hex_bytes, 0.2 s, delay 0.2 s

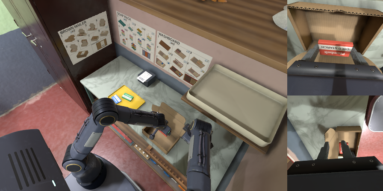R 242 819 352, 1 96 29, -69 22 -69, 34. L 129 949 443, 22 95 23, -72 0 69, 89. Base. Camera 1845, 0 80 60, 100 0 0

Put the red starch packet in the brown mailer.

800800800800800800B0C845803946800800800484800800800
